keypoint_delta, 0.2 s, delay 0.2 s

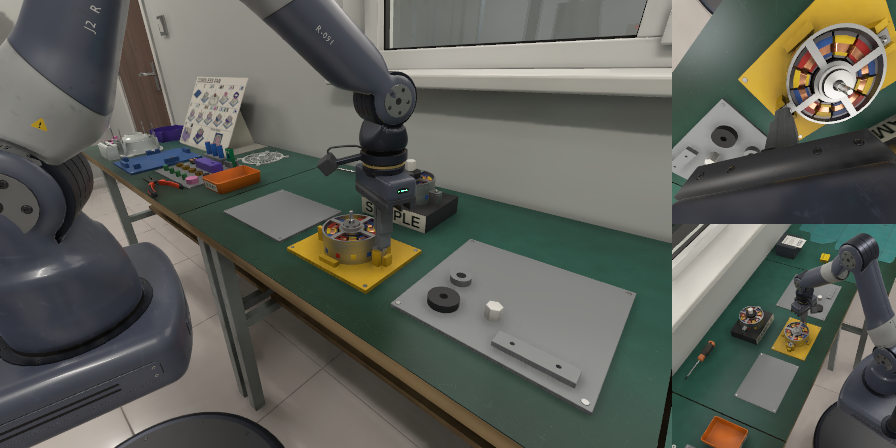R 63 288 501, 0 100 0, -37 0 93, 0. Base. Camera 343, -2 45 89, 100 6 0

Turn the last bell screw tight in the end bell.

R503500505513501512489501485 B500500500
